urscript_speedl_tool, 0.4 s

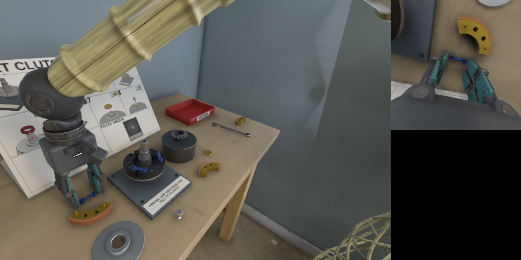R -226 356 295, 1 100 0, -61 0 -79, 43. Camera 375, 5 50 86, 100 -10 0

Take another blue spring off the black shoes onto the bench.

speedl(in_tool([-0.001, -0.003, 0.002, 0.00, 0.00, 0.00]), a=5)
rq_move(138)
